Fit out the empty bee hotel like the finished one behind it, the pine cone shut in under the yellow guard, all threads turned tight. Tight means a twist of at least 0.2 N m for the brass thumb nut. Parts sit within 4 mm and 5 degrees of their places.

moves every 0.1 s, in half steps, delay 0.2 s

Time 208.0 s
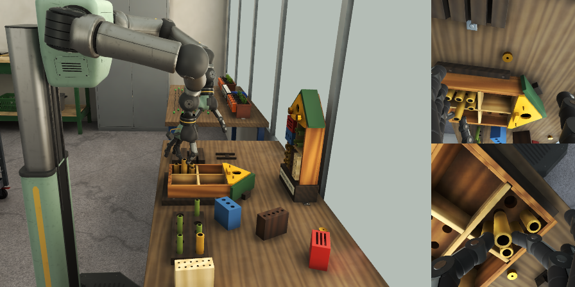C519 R474634583493600505421492561017t500482644i523578645m500516646r477579645e483531512 L496618632505595469599500516126t500575645i523426647m500426647r477426647e440518700

hold
hold
R498502498
R498506498500500498500
R496508500
R496508500
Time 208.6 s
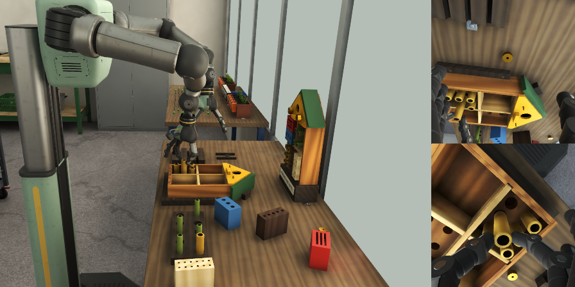C519 R474634583494600505421492561017t500482644i523578645m500516646r477579645e483532512 L496618632505595469599500516126t500575645i523426647m500426647r477426647e440518700

R498510498
R498510498
R498508498
R498508498
R498508498
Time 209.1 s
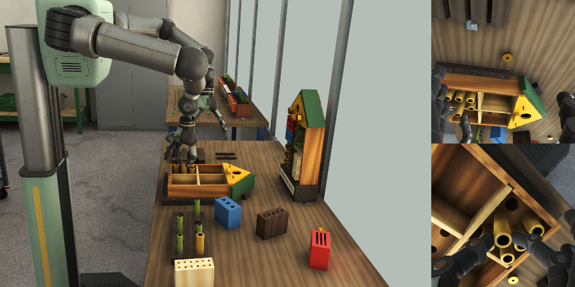C519 R473637583494600505421493561017t500482644i523578645m500516646r477579645e483533513 L496618632505595469599500516126t500575645i523426647m500426647r477426647e440518700

R498508496
R498508496
R498510498
R498510500
R498508498
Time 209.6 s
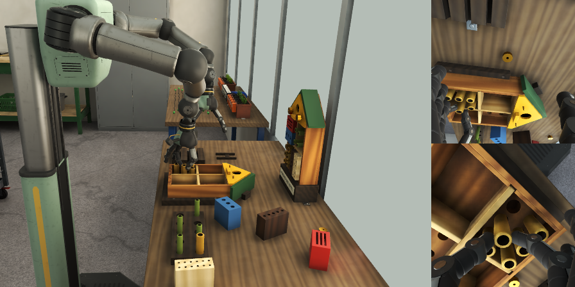C519 R473640583494600505421493561017t500482644i523578645m500516646r477579645e482535513 L496618632505595469599500516126t500575645i523426647m500426647r477426647e440518700

R498508498
R498508498
hold
R498500498
hold
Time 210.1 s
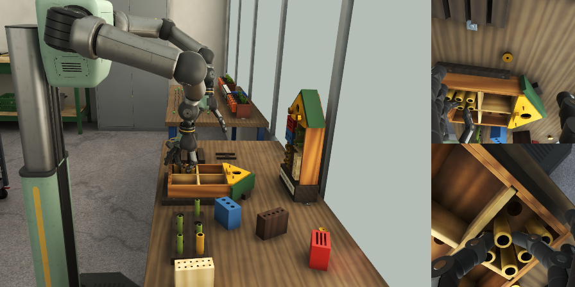C519 R473642583494600505421493561017t500482644i523578645m500516646r477579645e482537513 L496618632505595469599500516126t500575645i523426647m500426647r477426647e440518700

hold
Rt500506498m500491497
Rt500501500m500498500
Rt500499500m500501500
hold
Rt500499500m500501500
Rt500499500
Rt500497500i500502499m500502500r500502499
R498496498
R498478498i500504498r500504498e505480507
R499458494i500513493m500502500r500513493e508468497
R506450468t500499500i500515492r500516490e507466471
R511454439t500499500i500517489m500502500r500515489e503470438
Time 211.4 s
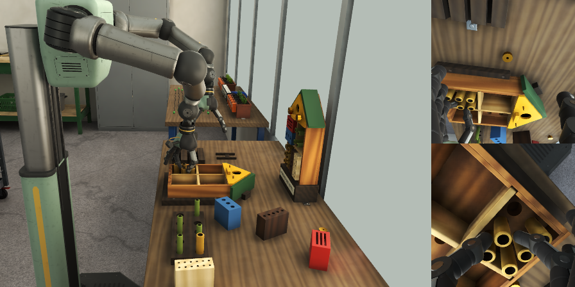C519 R473641583494600505421493561024t500478645i523579644m500520646r477581644e482535513 L496618632505595469599500516126t500575645i523426647m500426647r477426647e440518700

R516472411i500512491
R518490395t500499500i500508494r500507495
R520498390i500505496
R520498392r500507494
R520498392e472480410
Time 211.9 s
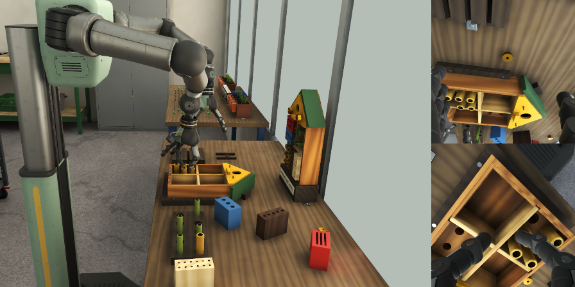C519 R477632566494600505421493561028t500477645i523600631m500522646r477596635e482528495 L496618632505595469599500516126t500575645i523426647m500426647r477426647e440518699

R520500394
R520498394
R520498394
R520500392
R520500392e455482437
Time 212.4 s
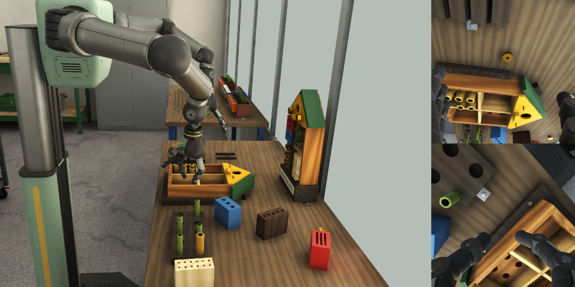C519 R483632537494600505421492561028t500476645i523602629m500522646r477603629e472523470 L496618632505595469599500516126t500575645i523426647m500426647r477426647e440519700

R520498394
R522498394
R520498394
R520498394
R518498395500500502500
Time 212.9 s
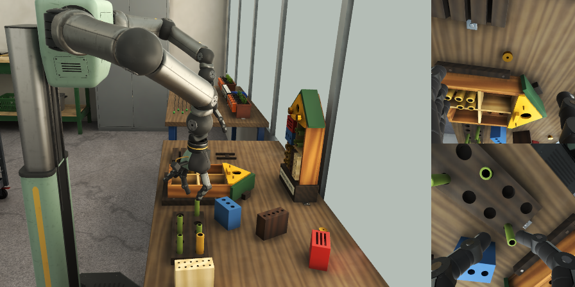C519 R488632507494600505421492561028t500476645i523602629m500522646r477603629e458519451 L496618632505595469599500516126t500575645i523426647m500426647r477426647e440518700

R520500394e467492474
R520502394e478492481
R519508404
R511530439
R503548476
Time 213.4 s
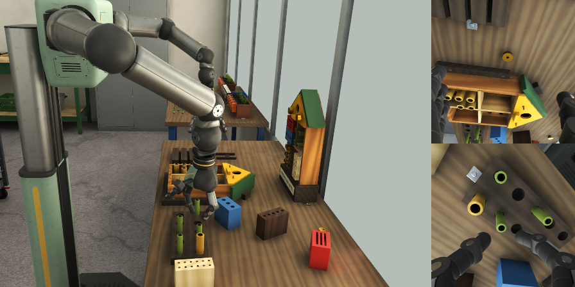C519 R494632478492600505421491561028t500476645i523602629m500522646r477603629e447517442 L496617632505595469599500516126t500575645i523426647m500426647r477426647e440518699

R498548496
R498534502
R498516504
hold
hold
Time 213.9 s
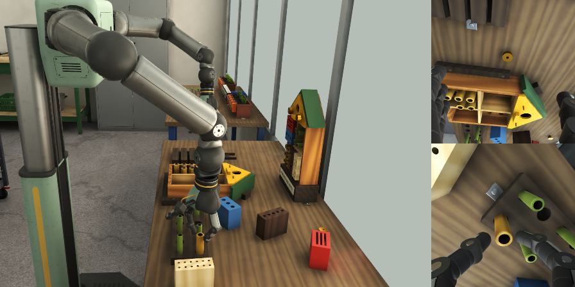C519 R495643470492600505421491561028t500476645i523602629m500522646r477603629e448522443 L496618632505595469599500516126t500575645i523426647m500426647r477426647e440518699

hold
hold
hold
R498498502
R498498504
R498498504
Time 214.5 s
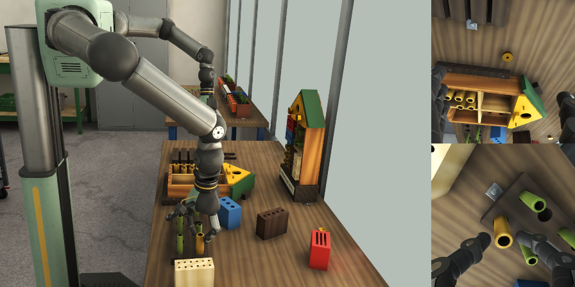C519 R495643470492600505421491561028t500476645i523602629m500522646r477603629e448522443 L496617632505595469599500516126t500575645i523426647m500426647r477426647e440518699

hold
R498498502
hold
Rt500502500m500498500
Rt500506500m500494500
Rt500509500m500491500
Rt500503500m500498500
Rt500503499i500498501m500495498r500499501
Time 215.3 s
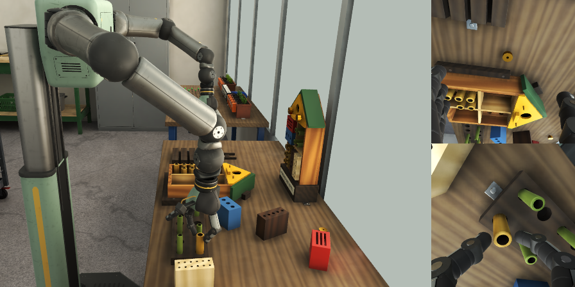C519 R495643471492600505421491561025t500478645i523602629m500520646r477603629e448522443 L496617632505595469599500516126t500575645i523426647m500426647r477426647e440518699

Rt500506497i500494505m500488495r500496504
R498490500t500509496i500494505m500484494r500492506
R498470500i500494505m500486495r500493506
R498446502t500510497i500494505m500486495r500494505
R497422506i500493505r500493505
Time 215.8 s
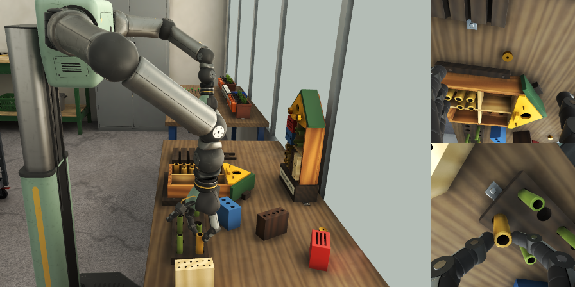C519 R495643471492600505421491561017t500481644i523598633m500516646r477599633e448522443 L496618632505595469599500516126t500575645i523426647m500426647r477426647e440518699

R492416519i500493504
R484432551i500493504e500474498
R477456580i500493504r500495503e517484510
R473478598i500493504r500494503e532494520
R470492605i500493504e539502529
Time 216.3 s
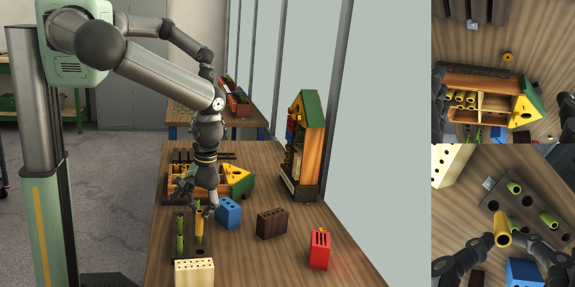C519 R494625475493600505421492561017t500482644i523588640m500516646r477589639e443515440 L495617632505595469599500516126t500575645i523426647m500426647r477426647e440518699

R470496605i500494503r500495502e549502534
R468496603r500495502e552504540
R468496603i500497501r500495502e553506546
R468496601e554504552
R468498603e558508561
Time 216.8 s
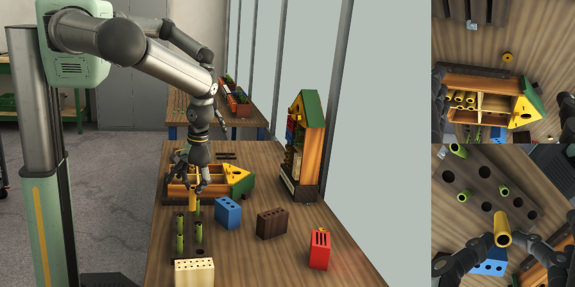C519 R487622503493600504421492561017t500482644i523579645m500516646r477581643e453515447 L496618632505595469599500516126t500575645i523426647m500426647r477426647e440519700

R470498603e559508569
R470496603
R470494601
R468496601
R468496603
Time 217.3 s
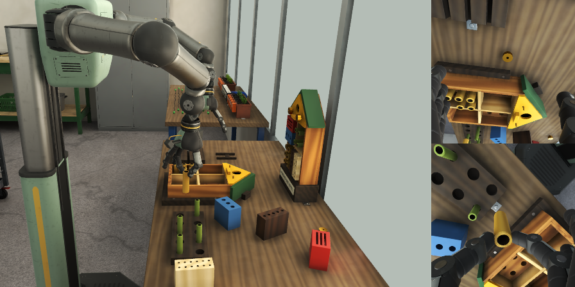C519 R480622531493600504421492561017t500482644i523577645m500516646r477578645e469516463 L496618632505595469599500516126t500575645i523426647m500426647r477426647e440518699

R470496601e541510597
R468498601e535510599
R470496601e529510604
R468496601e522508605
R468498601 Le504496496
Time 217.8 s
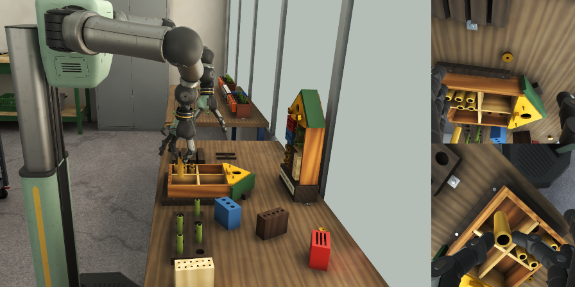C519 R472621559493600504421492561017t500482644i523577645m500516646r477578645e481520488 L496618632505595469599500516126t500575645i523426647m500426647r477426647e440518700

R474514586
R484544551
R492562515
R498554500
R499534494
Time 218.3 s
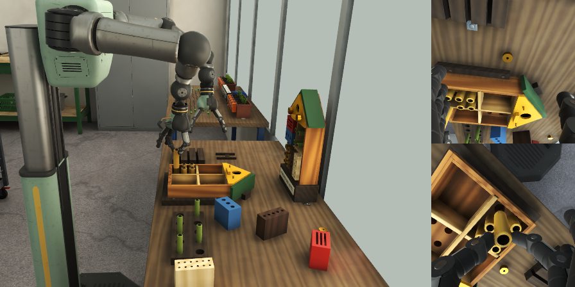C519 R466625582493600504421492561017t500482644i523577645m500516646r477578645e484525512 L495618633505595469599500516126t500575645i523426647m500426647r477426647e440518699

R498514498
hold
hold
hold
hold
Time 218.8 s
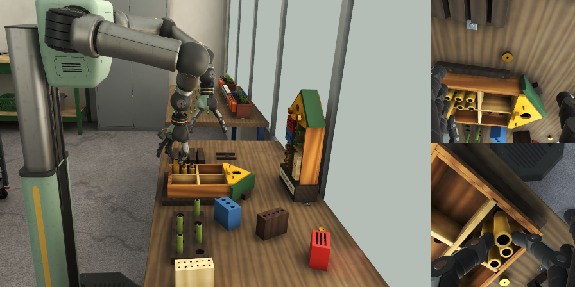C519 R466634583493600505421492561017t500482644i523577645m500516646r477578645e484530513 L496618632505595469599500516126t500575645i523426647m500426647r477426647e440518699

hold
R497500494
R497500494
hold
hold
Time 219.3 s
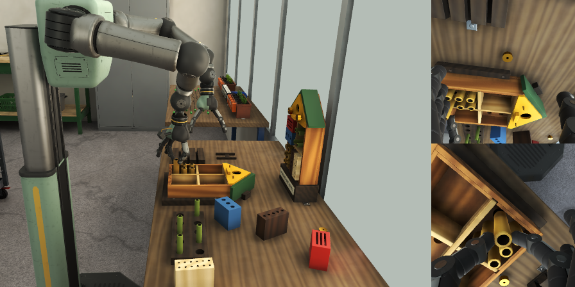C519 R466634582493600505421492561017t500482644i523577645m500516646r477578645e484530513 L496618632505595469599500516126t500575645i523426647m500426647r477426647e440518699

hold
R500504498
R500508498498500498500
R498508498
R498508500
R498508500
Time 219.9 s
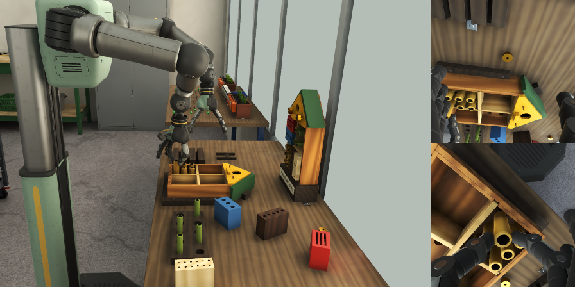C519 R466635582494600504421493561017t500482644i523577645m500516646r477578645e483531513 L496618632505595469599500516126t500575645i523426647m500426647r477426647e440518699

R498508498
R498508498
R498510498
R498510498
R498508498
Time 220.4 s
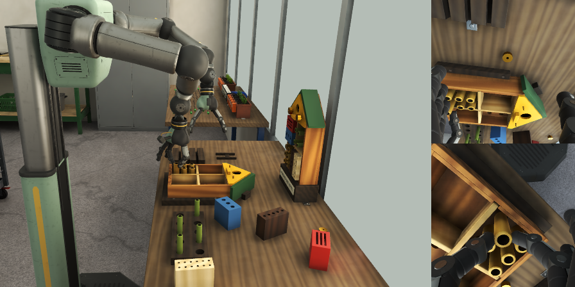C519 R466638582494600504421493561017t500482644i523577645m500516646r477578645e483532514 L496618632505595469599500516126t500575645i523426647m500426647r477426647e440518699

R498508498
R498508498
R498508498
R498508498
R498510498
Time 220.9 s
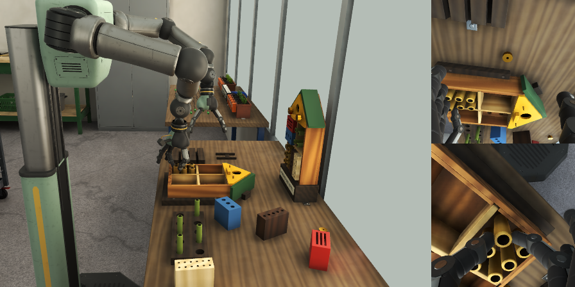C519 R466640582494600504421493561017t500482644i523577645m500516646r477578645e483534514 L496618632505595469599500516126t500575645i523426647m500426647r477426647e440518699

R498508498
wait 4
Rt500506498m500491497
Rt500501499m500498499
Rt500499500m500501500
hold
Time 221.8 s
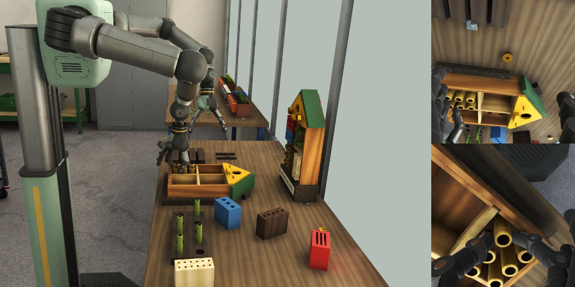C519 R466642582494600504421493561018t500482644i523577645m500517646r477578645e482536514 L496618632505595469599500516126t500575645i523426647m500426647r477426647e440518699

Rt500499500
Rt500499500m500501500
Rt500497500m500503500
R498496498t500497500
R498478498i500505498r500504498
R501458492t500498500i500515492r500514492
R510450469500502500500i500517491m500501500r500517491
R518454444500504500500t500499500i500515490r500513492
R529472419500506500500t500499500i500511492m500501500r500511492e499468419
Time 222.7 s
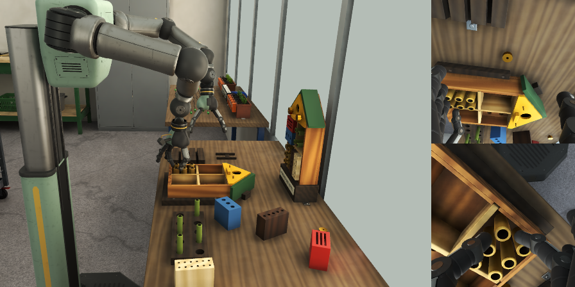C519 R466638582494600504421493561026t500477645i523583643m500521646r477583642e483533513 L496618632505595469599500516126t500575645i523426647m500426647r477426647e440518699

R537490402i500508493e491476402
R540498398500504500500r500504497e483484399
R537500400502504502500i500502498e478482407
R537498400500504500500i500504496r500504496
R540498398500504500500i500504496r500504496
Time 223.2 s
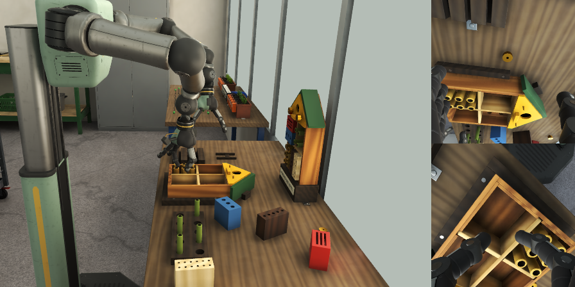C519 R475632560494600505424493564028t500476645i523599632m500522646r477597634e481526491 L496618632505595469599500516126t500575645i523426647m500426647r477426647e440518699

R538498398500504500500
R538500398500504500500r500502498
R537502400500504500500e465488440
R537510408500506500500e469490452
R523530440i500504496r500502498
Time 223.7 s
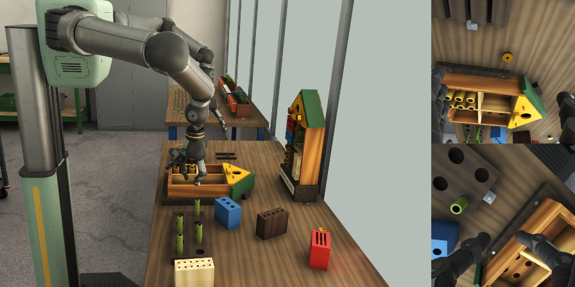C519 R485632533494600505426492567028t500476645i523599633m500522646r477598633e471522468 L496617632505595469599500516126t500575645i523426647m500426647r477426647e440518699

R509548477
R498548496r500503497
R498534502i500504496
R498516502r500505496
hold
